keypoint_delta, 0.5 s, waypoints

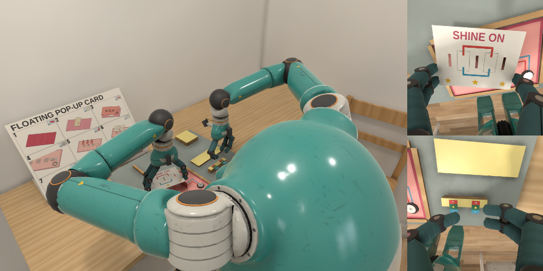R 50 616 800, 3 100 2, 62 -3 79, 33, tips 0 -31 131, 12 19 131, -12 20 131. L -142 611 643, -3 100 -4, 87 5 49, 118, tips 0 69 145, 12 -66 147, -12 -66 147. Base. Camera 1528, -2 55 83, 100 3 0

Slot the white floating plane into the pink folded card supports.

R500500500509500511491501489t500512499i500498500m500497500 L540514489475497535527504481t500499500i500501500m500502500 B500500500
